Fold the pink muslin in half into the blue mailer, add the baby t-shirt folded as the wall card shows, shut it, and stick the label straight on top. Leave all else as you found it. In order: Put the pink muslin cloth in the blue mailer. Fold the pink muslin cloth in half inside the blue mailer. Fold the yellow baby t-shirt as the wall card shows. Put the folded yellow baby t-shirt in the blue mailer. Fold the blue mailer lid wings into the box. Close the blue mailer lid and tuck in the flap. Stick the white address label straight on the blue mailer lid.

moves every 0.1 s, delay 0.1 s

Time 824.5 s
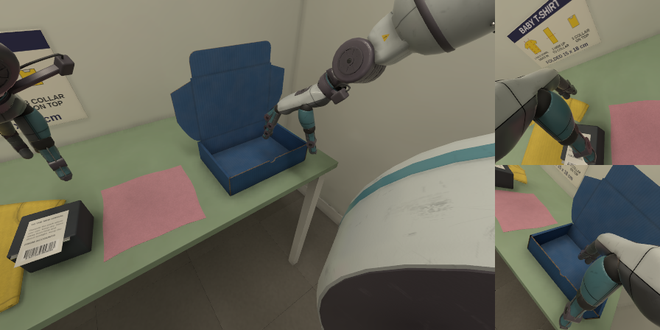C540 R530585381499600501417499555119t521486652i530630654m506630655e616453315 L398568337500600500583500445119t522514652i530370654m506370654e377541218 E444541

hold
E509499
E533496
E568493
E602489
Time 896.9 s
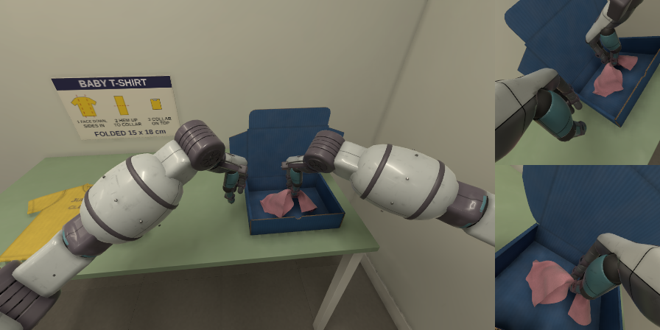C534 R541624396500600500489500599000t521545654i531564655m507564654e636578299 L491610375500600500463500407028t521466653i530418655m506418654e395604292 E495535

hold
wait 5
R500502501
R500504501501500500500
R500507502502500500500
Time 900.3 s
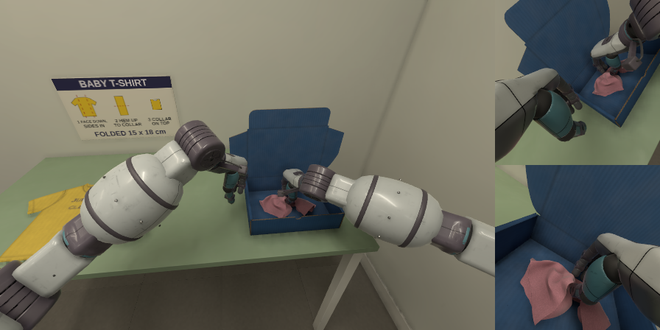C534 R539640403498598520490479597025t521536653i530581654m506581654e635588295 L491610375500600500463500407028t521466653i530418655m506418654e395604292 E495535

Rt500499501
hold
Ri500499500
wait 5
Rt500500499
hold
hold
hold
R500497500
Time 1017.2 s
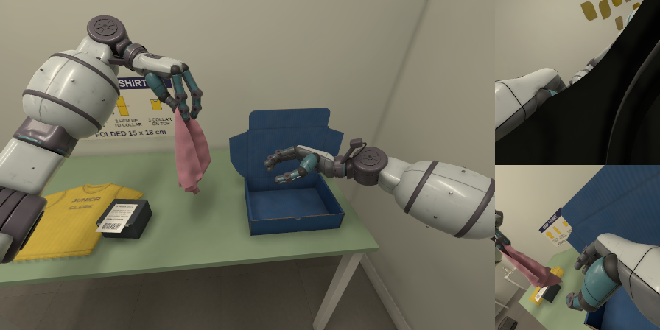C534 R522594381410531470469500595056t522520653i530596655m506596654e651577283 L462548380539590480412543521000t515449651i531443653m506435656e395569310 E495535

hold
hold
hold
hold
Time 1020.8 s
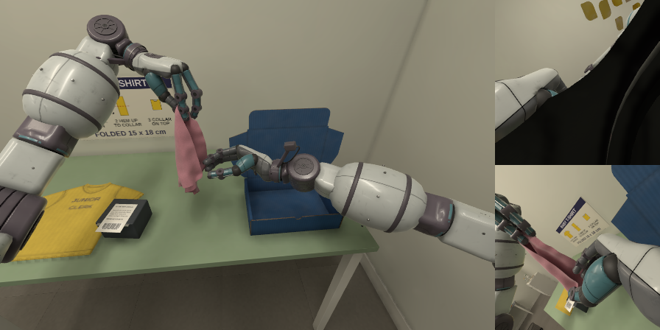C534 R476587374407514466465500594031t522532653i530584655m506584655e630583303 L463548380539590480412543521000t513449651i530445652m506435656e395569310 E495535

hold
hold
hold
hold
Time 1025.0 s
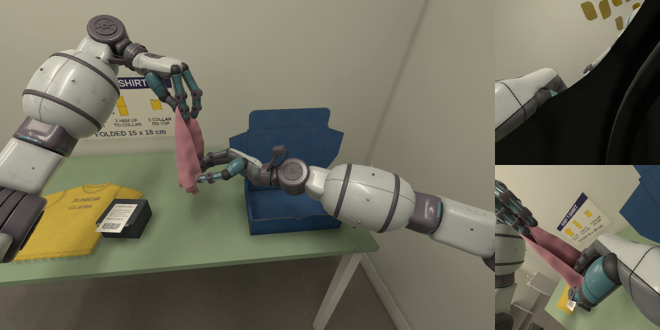C534 R468588371407514466465500594031t522532653i530584655m506584655e626581307 L463548380539590480412543521000t513449651i529444652m506435656e395569310 E495535

R492502497
R494502498
R495501499
hold
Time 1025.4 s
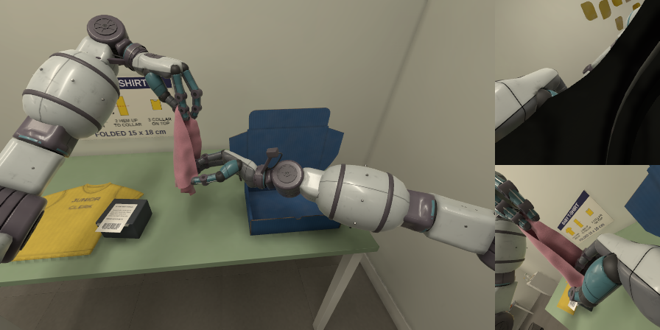C534 R465589369407514466465500594031t522532653i530584655m506584655e624580309 L463548380539590480412543521000t513449651i529445652m506434656e395569310 E495535

hold
hold
hold
R500500499
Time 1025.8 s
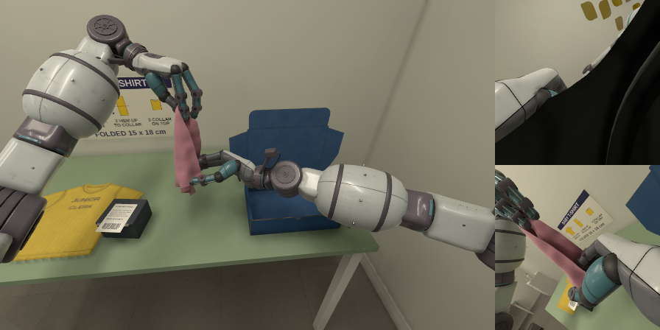C534 R464589370407514466465500594031t522532653i530584655m506584655e624580309 L463548380539590480412543521000t513449651i529445652m506434656e395569310 E495535

hold
R500500500
hold
hold
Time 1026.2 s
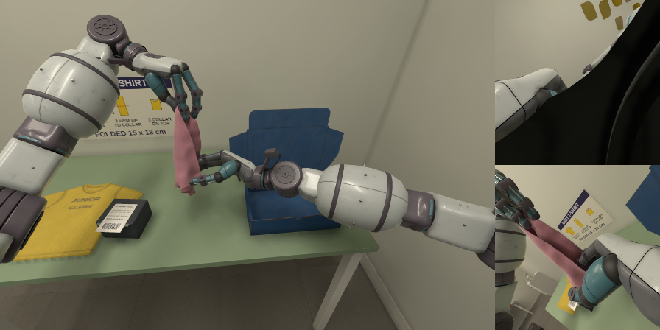C534 R464589369407514466465500594031t522532653i530584655m506584655e624580309 L463548380539590480412543521000t513449651i529445652m506434656e395569310 E495535

hold
hold
hold
Li499515493
hold
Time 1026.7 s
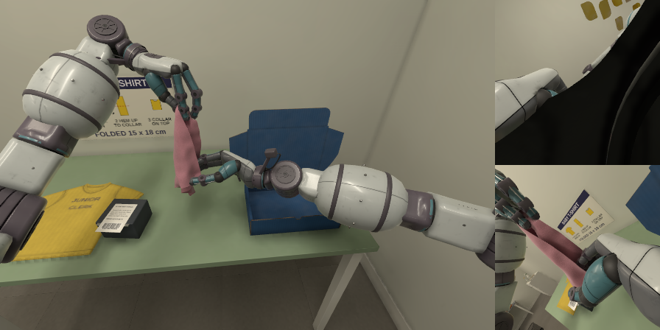C534 R464589369407514466465500594031t522532653i530584655m506584655e624580309 L463548380539590480412543521000t513449651i529445652m506434656e395569310 E495535

R498500500
R497500500
R497500500
R497500500
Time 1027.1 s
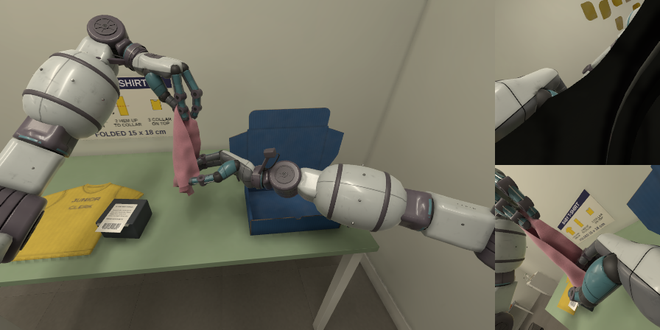C534 R464589369407514466465500594031t522532653i530584655m506584655e623580310 L463548380539590480412543521000t513449651i530446652m506434656e395569310 E495535

R497500500
hold
R499501500
hold
hold
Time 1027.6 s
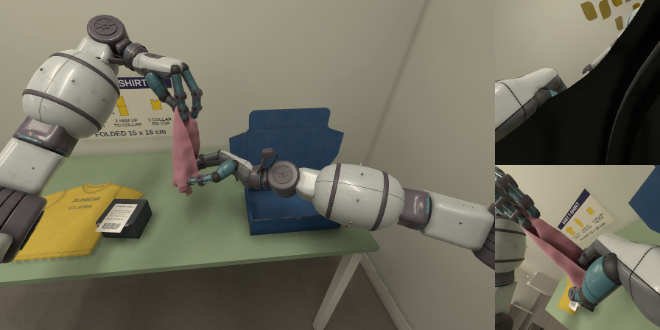C534 R463589369407514466465500594031t522532653i530584655m506584655e623579310 L463548380539590480412543521000t513449651i530446652m506434656e395569310 E495535

hold
Rt500501500i500499500m500499500
Rt500504500i500496500m500495500
Rt500506500i500494500m500494500
Ri500494500m500494500
Rt500504500i500494500m500494500
Rt500504500i500494500m500494500
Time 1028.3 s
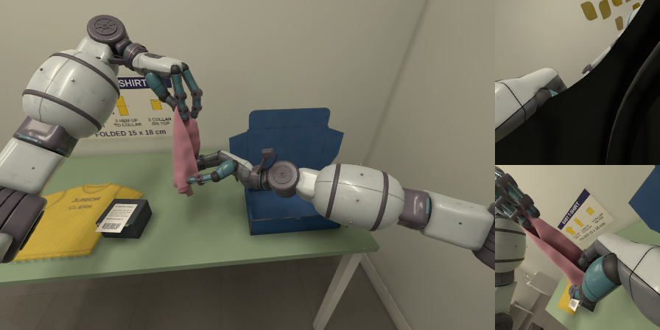C534 R463589369407514466465500594019t522538653i530577655m506577655e623580310 L463548380539590480412543521000t513449651i530446652m506434656e395569310 E495535

Rt500504500i500494500m500494500
Rt499504500i500494500m500494500
Rt499504500i500494500m500494500
Rt500504500i500494500m500494500
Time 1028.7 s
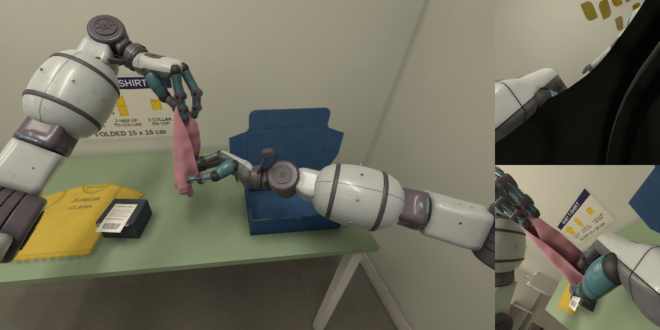C534 R463589369407514466465500594007t521543653i530570655m506570655e623580310 L463548380539590480412543521000t513449651i530446652m506434656e395569310 E495535

Rt500505500i500493499m500494499
Rt500505500i500493499m500494499
Rt500505500
Rt500507500
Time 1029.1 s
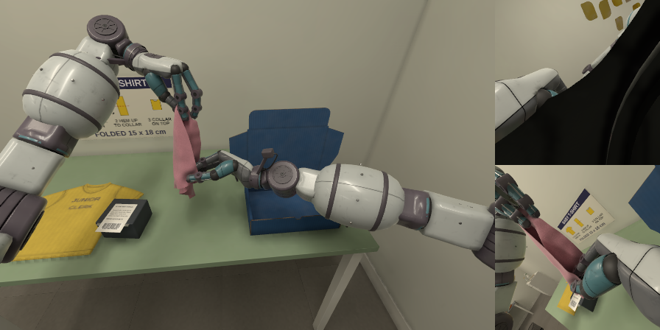C534 R463589369407514466465500594000t521546654i530565655m506564655e623580310 L463548380539590480412543521000t513449651i530446652m506434656e395569310 E495535

Rt501510497i499493497m500497498
Rt502522492i499485494m501492496
Rt504532486i498477490m501489494
Rt504534485i498476489m501489494
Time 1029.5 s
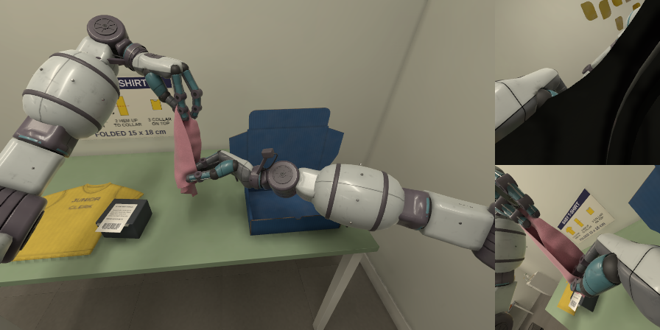C534 R463589369407514466465500594000t522547654i531564655m506561654e623580310 L463548380539590480412543521000t513449651i530446652m506434656e395569310 E495535

Rm501490495
hold
hold
hold
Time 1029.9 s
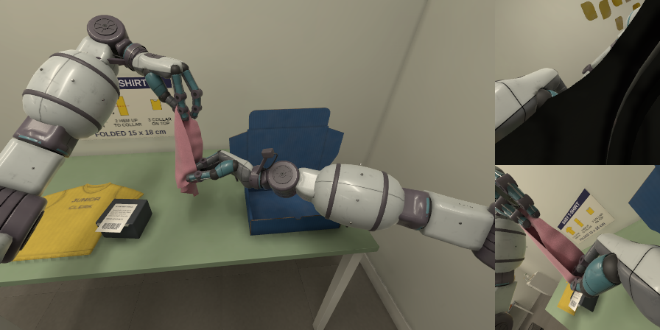C534 R463589369407514466465500594000t522548654i531563655m505557653e623579310 L463548380539590480412543521000t513449651i530446652m506434656e395569310 E495535

hold
hold
hold
hold
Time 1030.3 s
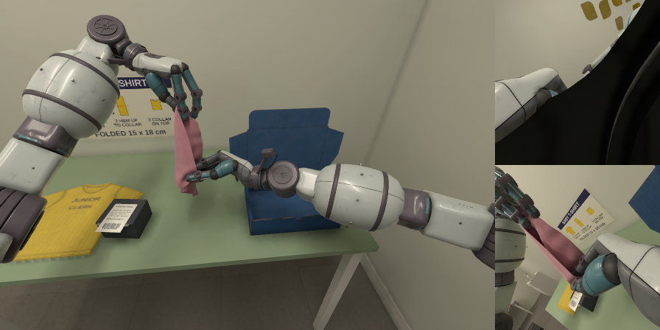C534 R463589369407514466465500594000t522548654i531563655m505557653e623580310 L463548380539590480412543521000t513449651i530446652m506434656e395569310 E495535

hold
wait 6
Re499507498
hold
Re498515495
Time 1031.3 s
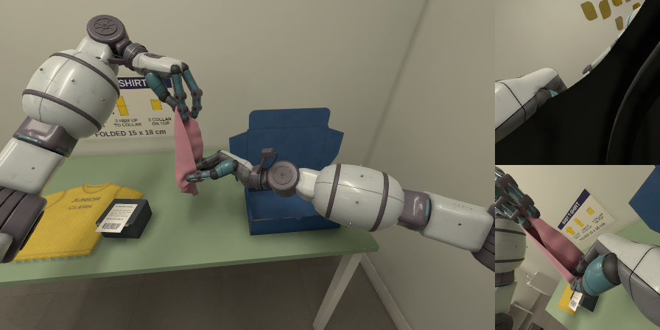C534 R463589369407514466465500594000t522548654i531563655m505557653e623581310 L463548379539590480412543521000t513449651i530446652m506434656e395569310 E495535

Re497518493
Re496521492
R500499500500500501500e495522492
Re494525491
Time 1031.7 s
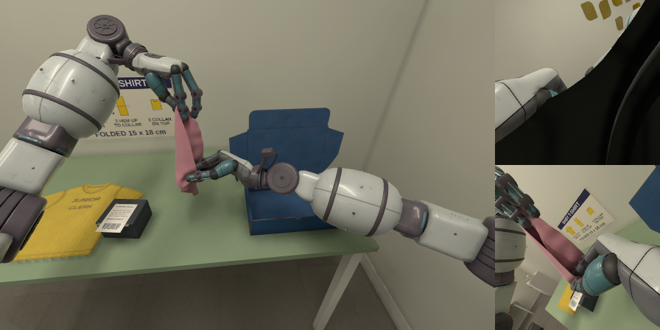C534 R463589369407514466465500594000t522548654i531563655m505557653e621589307 L463548380539590480412543521000t513449651i530446652m506434656e395569310 E495535

Re492526490
Re490528489
Re489530488
R500500500e487532487
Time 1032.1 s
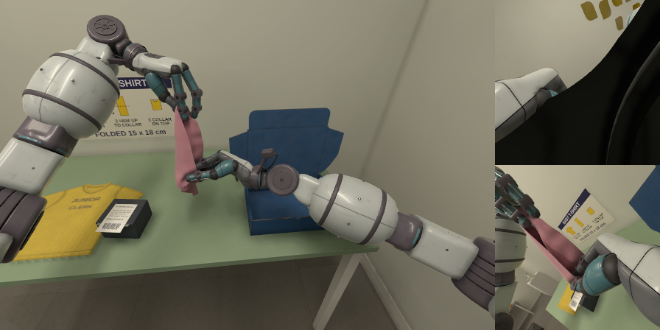C534 R463589369407514466465500594000t522548654i531563655m505557653e619597304 L463548380539590480412543521000t513449651i530446652m506434656e395569310 E495535

Re484532487
Re482532486
Re480533485
R501500500500500499500e484524488
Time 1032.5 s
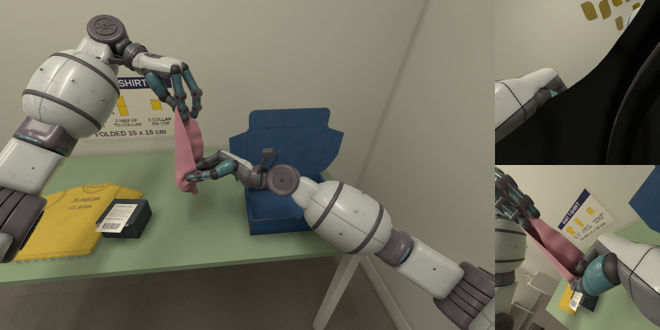C534 R463589369407514465465500594000t522548654i531563655m505557652e610614296 L463548380539590480412543521000t513449651i530446652m506434656e395569310 E495535

R504500501501500498500 L500501500500497500500
R508498502502501497500 L499501499500494500500
R511498501503501496500 L498502499500492501500
R513497501503500494500 L498501499500490501500
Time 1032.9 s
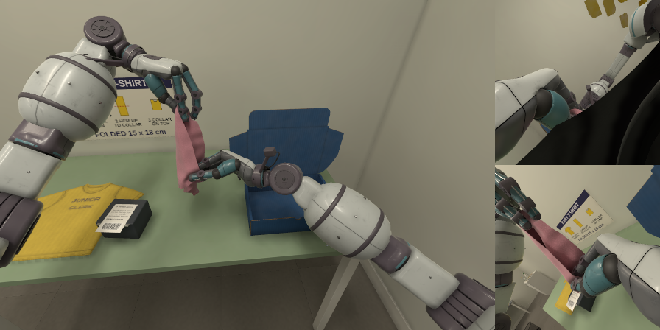C534 R466589370407518467466499594000t522548654i531563655m505557652e611615295 L462549379540590483411542515000t513449651i530446652m506434656e392570307 E495535

R514496502504500493500 L498502499500488500500
R515496502504500492500 L497503499500487500500
R515497502504500492500 L497503499500487500500
R515496503504500492500 L498503498501488500500
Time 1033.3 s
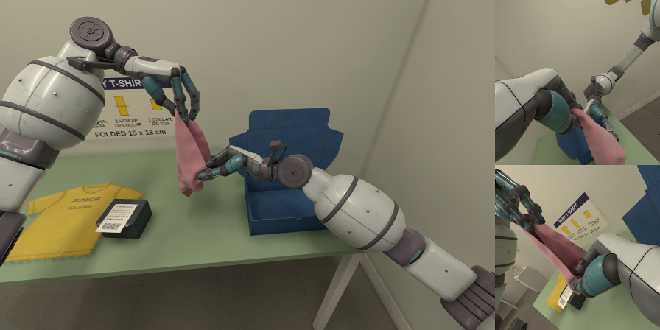C534 R472588371410530468466497594000t522548654i531563655m505557652e617609296 L461550379541591490409541499000t513449651i530446652m506434656e386574302 E495535

R515496503504500492500 L498503498501488500500
R515495502504500493500 L498503499500487500500e482506485
R515495502504500493500 L498504499500487500500
R513496502504500492500 L499504499500487501500
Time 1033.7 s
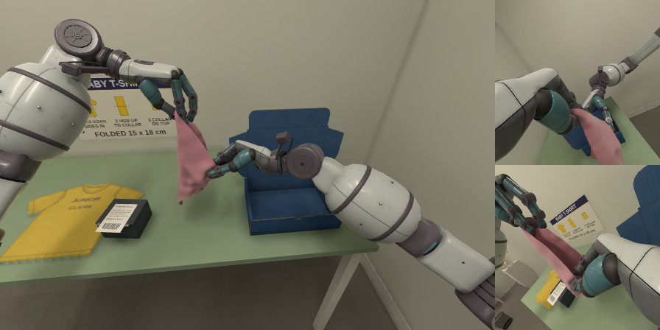C534 R478587372414541471466495594000t521549654i531563655m505557652e622603297 L461551379542591497410541482000t513449651i530446652m506434656e379577296 E495535

R513495503504500491500 L499504499500487501500
R513495502505501492500 L499504499500487501500
R513495502505501492500 L499505498501488501500
R513494502505502491500 L500505498501488501500
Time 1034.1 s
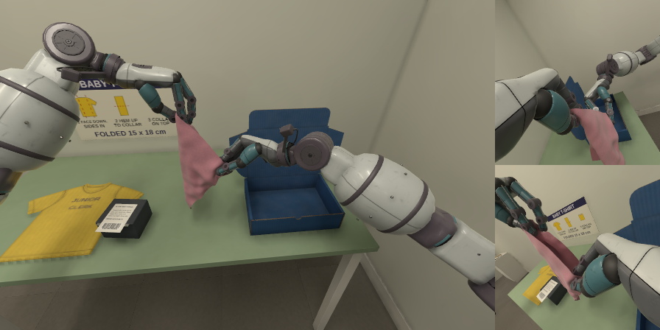C534 R484585373419553475466493594000t521549654i531563655m505557652e626597298 L460553379540592505414539466000t513449651i530446652m506434656e373579290 E495535

R513494502505502491500 L500506498500487501500
R512494502505501491500 L499506498500487501500
R512494502505501491500 L499506498500487501500
R512494502505502491500t504532486e508483503 L500506498500487501500
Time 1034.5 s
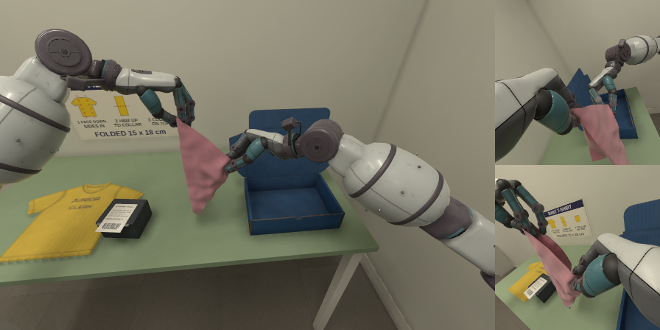C534 R489583374425563480467491594000t521549653i531563655m505557652e628593299 L460555379537592511420538453000t513449651i530446652m506434656e370580286 E495535

R511494502505502491500 L500507498500488501500
R511493502505501491500 L500507498500488502500
R510493502504501491500 L500507498500487502500
R510493502504502491500 L500507498500487501500
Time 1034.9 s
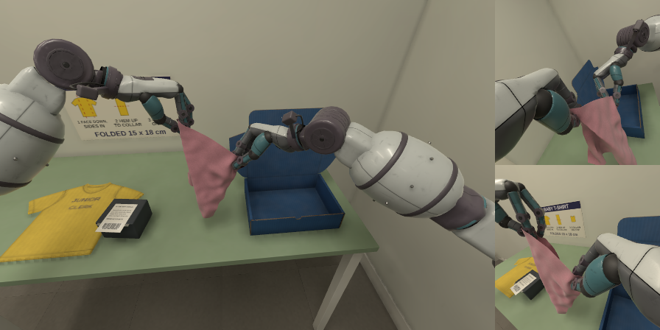C534 R495581376434574488469488594000t521549653i531563655m505557652e631585301 L460558378532593518431536437000t513449651i530446652m506434656e365580281 E495535

R509493502505502491500 L501507498500487501500
R508494502505502491500 L500507498500487502500
R507493501505502491500 L501506498500488502500e494497495
R506494501505502491500 L501507498500488502500
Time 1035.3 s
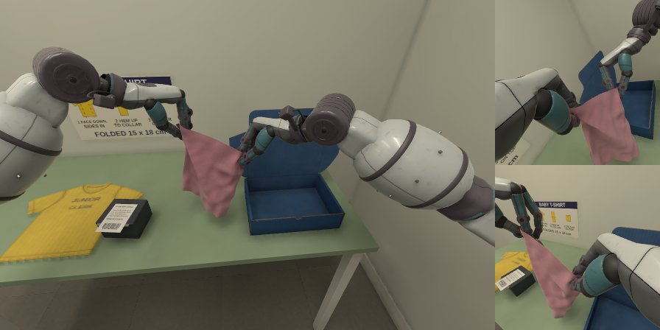C534 R498578377444582495470485594000t521549653i531563655m505557652e632580302 L460561378527594523443534425000t513449651i530446652m506434656e362580278 E495535

R506493502505503490500 L501506499500487502500
R505494501505504489500 L501506499499487502500
R505493501506504489500 L501506498499488502500
R504494501506504489500 L501506498499488502500
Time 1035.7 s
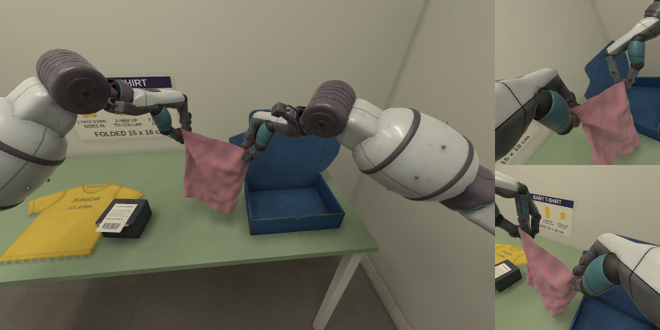C534 R501576378456590505472482594000t521550653i531563655m505557652e631576305 L460564377520595526456532416000t513449651i530446652m506434656e362580278 E495535

R504494501505504489500 L501507498499487503500
R504495502505504489500e494485510 L501506498499487503500
R504494502505504489500 L502506498499488502500
R503493502505504489500 L502506498499488502500
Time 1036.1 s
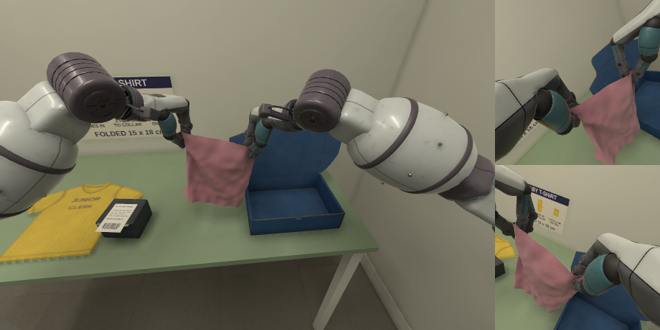C534 R504574379471595514474478594000t521550653i531564655m505557652e628570309 L460567376512595527471530409000t513449651i530446652m506434656e364580280 E495535

R502494501505504489500 L501507498498487503500
R501494501505503489500 L501506498498488503500
R501495501505503490500 L502506498499489502500
R500496500504503491500 L501504498500491502500
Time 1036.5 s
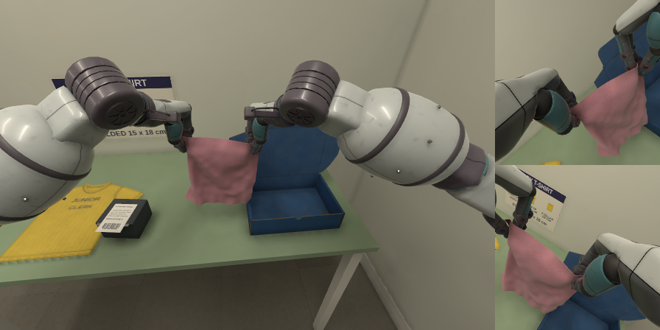C534 R505572380486597522476475594000t521550653i531564655m505557652e624566314 L460569375505596526487527405000t513449651i530445652m506434656e368581283 E495535

R500496500503503493500 L501503498499493502500
L501502499499495501500
hold
R501500501500500499500
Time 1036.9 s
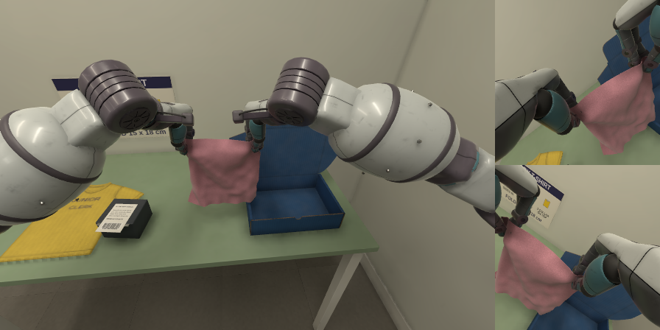C534 R506571380493597525477474594000t521550653i531564655m505557652e622565316 L460570375502597526494526404000t513449651i530445652m506434656e370581285 E495535

hold
hold
hold
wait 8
R503498501501500500500 L502499501501500500500
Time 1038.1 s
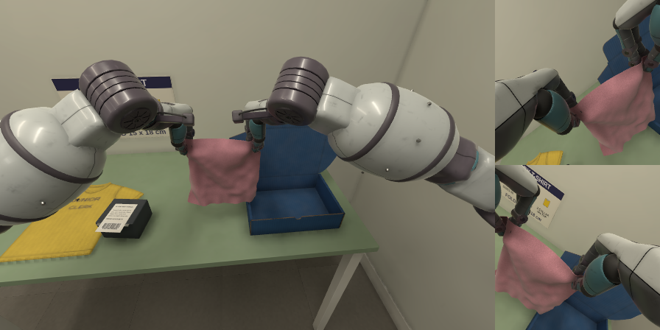C534 R506571380493597525476474594000t521550653i531564655m505557652e622564316 L460570375502597526493526404000t513449651i530445652m506434656e370581285 E495535

R506495502502500501500 L505498502
R511491503503500501500 L510496503502499500500
R514489504503500501500 L513495504503498500500e508498509
R517487504503500501500 L516495504504499500500
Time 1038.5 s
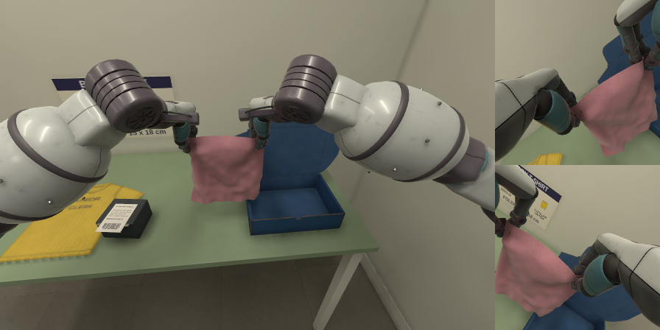C534 R510567381492596528477471593000t521550653i531564655m505557652e625564314 L464569376502596529494529404000t513449651i530445652m506434656e372581288 E495535

R519487505504500501500 L517495505505499500500
R519489505505500501500e518494487 L517495505505498500500
R520491506505500501500 L518496506504498500500
R520494506504500501500 L519498506504499500500
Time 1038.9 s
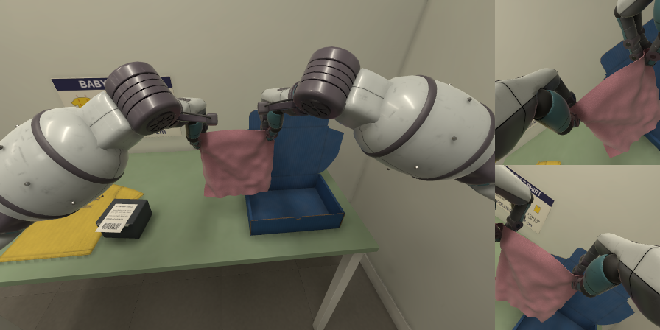C534 R517563384491594534477465591000t521551653i531564655m505557652e632562309 L471567379501594535497535406000t513449651i530446652m506434656e377582293 E495535

R521497506504500501500 L519500506504499500500
R521500506503500501500 L519501506504499500500
R522501506503500500500 L521501506503500500500
R524501507503500500500 L523501506503500500500e515500511
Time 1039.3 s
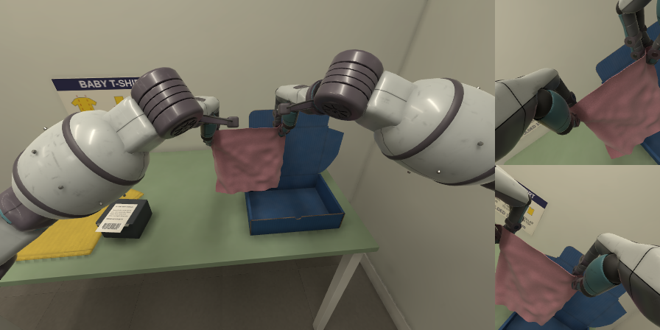C534 R526562387490592539477460589000t521551653i531564655m505557652e639562302 L479567382501592539497539408000t513449651i530446652m506434656e384583297 E495535

R525500506503500501500 L524500506503500500500
R527501506503500501500 L524501505503500500500
R527502506503500501500 L525501505503500500500
R527502506503500501500e519495478 L525501506503500500500
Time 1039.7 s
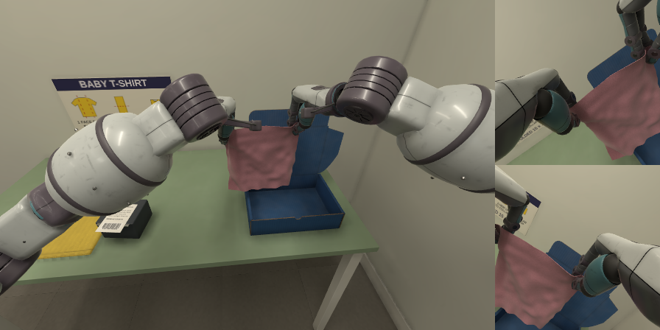C534 R535562389489590542478457587000t521551653i531564655m505557652e645562296 L488567384501591543497543410000t513449651i530446652m506434656e389584301 E495535

R527502507502500501500 L525502507503500500500
R526501507502500501500 L524502507503500500500
R525502507503500501500 L523502507504500500500e516501508
R524502506503500501500 L522502506504500500500e515499508
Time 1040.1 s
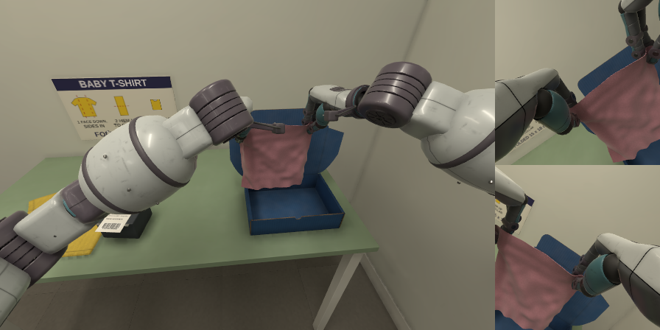C534 R547563393488588546478453586000t520551653i531564655m505557652e654560286 L500568388501588547497547412000t513449651i530446652m506434656e400585306 E495535

R523502506503500500500 L520502506503500500500
R521502507503500500500 L519503506503500500500
R518503508503500501500 L517503507503500500500
R516504508503500501500 L514504508503500500500
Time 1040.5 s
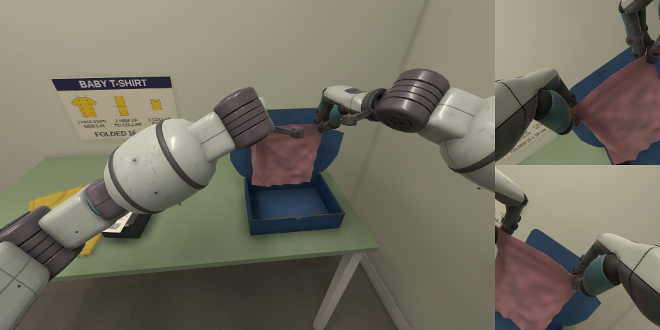C534 R556563396487586549479449584000t520551653i531564655m505557652e658560279 L508568391501586551497551414000t513449651i530446652m506434656e406585309 E495535

R513503508503500501500 L512504508503500500500
R511505509503500501500 L509506508503501500500
R509508511504500501500 L507509510504501500500
R507513513504500501500 L505514513504500500500e501505498
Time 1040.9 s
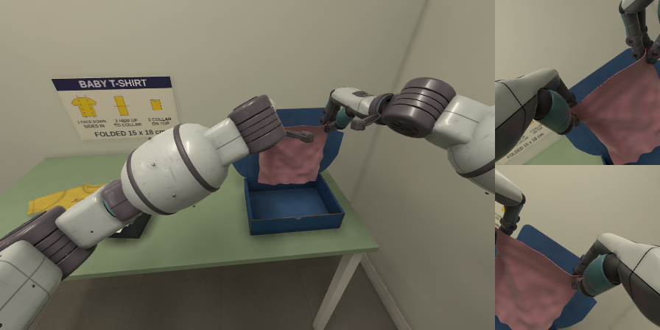C534 R560565399486584552479446582000t520551653i531564655m505557652e659560277 L512570394501584554497554416000t513449651i530446652m506434656e409586310 E495535

R506517514504500501500 L505518515504500499500
R505521515504500501500 L504521515504500499500
R503524515504500501500e498510500 L503524514504500500500
R502523514504500501500 L501524513504500500500
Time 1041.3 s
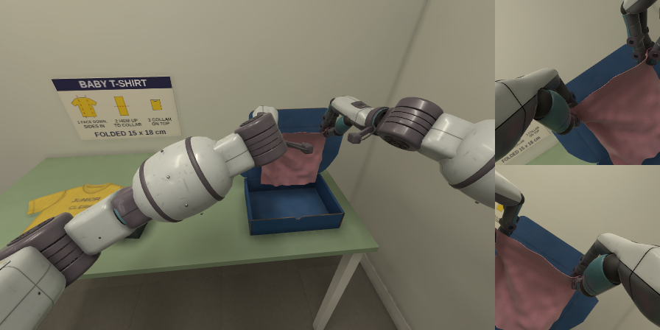C534 R562573406485580557480441578000t521550653i531564655m505557652e659565276 L514578401501581559498559419000t513449651i530446652m506434656e411591309 E495535

R501522511503500501500 L500522511504501500500
R500522507 L499521508e496509493
R500521506 L498522506e496508494
R499520505 L498521505e497508494
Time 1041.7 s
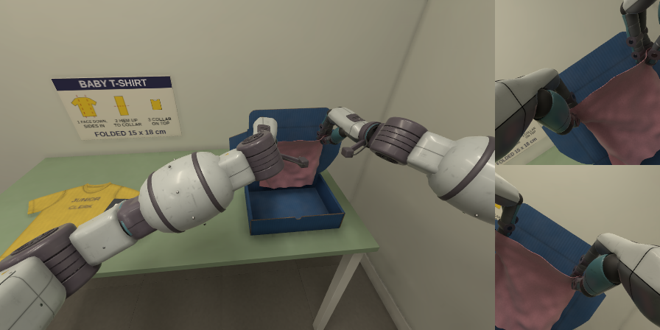C534 R563581409484579559481439576000t521550653i531564655m505557652e658568276 L515586404501579561497561421000t513449651i530446652m506434656e411595307 E495535

R499519504 L498520505e499509494
R500514503 L498515503e499507495
R501511502 L499512501e499505497
R500506501
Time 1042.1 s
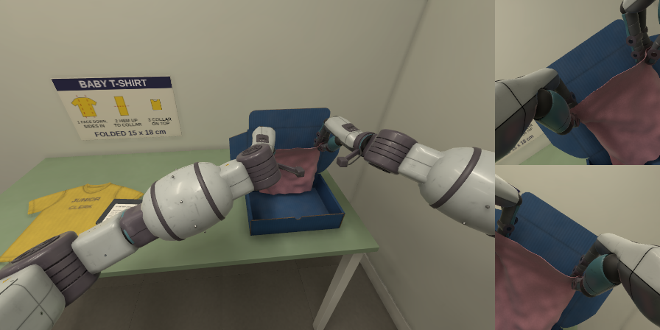C534 R562589411484579559481439576000t521550653i531564655m505557652e657572276 L514594406501579561497561421000t513449651i530446652m506434656e410598304 E495535

R500502500 L500502500
hold
hold
hold
